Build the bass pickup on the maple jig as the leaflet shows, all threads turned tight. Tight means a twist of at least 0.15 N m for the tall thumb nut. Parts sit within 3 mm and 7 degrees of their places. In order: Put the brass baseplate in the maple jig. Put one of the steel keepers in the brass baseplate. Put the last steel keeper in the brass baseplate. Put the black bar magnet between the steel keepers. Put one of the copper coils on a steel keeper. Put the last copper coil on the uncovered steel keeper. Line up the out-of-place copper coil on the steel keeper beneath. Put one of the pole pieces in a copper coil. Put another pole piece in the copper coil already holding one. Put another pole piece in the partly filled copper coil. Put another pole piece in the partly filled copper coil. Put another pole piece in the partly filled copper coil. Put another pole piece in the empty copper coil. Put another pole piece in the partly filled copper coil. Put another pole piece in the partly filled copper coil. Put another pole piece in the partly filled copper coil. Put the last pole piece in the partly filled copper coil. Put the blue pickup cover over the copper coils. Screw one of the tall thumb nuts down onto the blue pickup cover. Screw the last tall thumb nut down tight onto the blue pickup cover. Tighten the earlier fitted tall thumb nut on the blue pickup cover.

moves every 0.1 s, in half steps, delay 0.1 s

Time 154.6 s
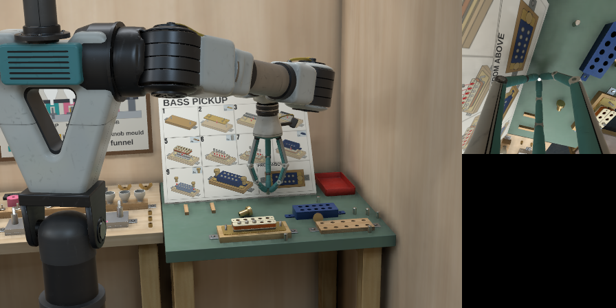C516 R521654703500600500496500400004t500493699i507505699m492505699e540571612

R486440393500470500500i485491493e573470423
R483468369498462498500t500512495i483490492m516491493
R481484357498460500500t500513495
R478494351498458500500
R478498351498458500500m516490493
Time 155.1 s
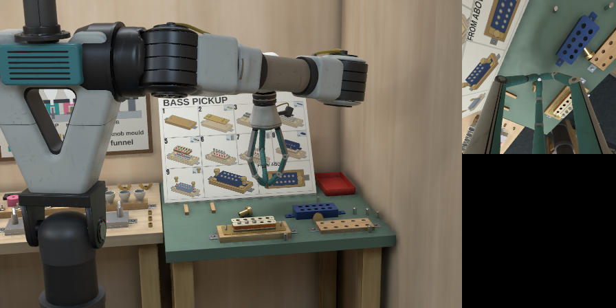C516 R519647679501600501520501402004t500493699i507505699m492505699e554566594

R478498351498458500500
R479500355498458500500
R481504365498462500500
R482512381498466500500
R485522411498476500500
